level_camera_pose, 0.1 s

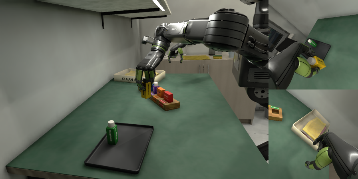R 277 234 1289, -1 100 0, -94 -1 35, 41, tips 15 8 124, 15 85 125, 6 44 75, -10 40 66, -21 39 59. L 35 221 703, -1 100 0, 74 0 68, 26, tips 15 -24 124, 24 -64 126, 7 -65 125, -10 -41 57, -22 -41 52. Base. Camera 382, -2 32 95, 100 5 0
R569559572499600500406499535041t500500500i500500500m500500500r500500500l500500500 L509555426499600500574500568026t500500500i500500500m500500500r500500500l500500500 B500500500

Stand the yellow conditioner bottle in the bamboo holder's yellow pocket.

Rm500500499 L510555439499600501578500563011t501488498i498506498m500506498r500498499l501500500
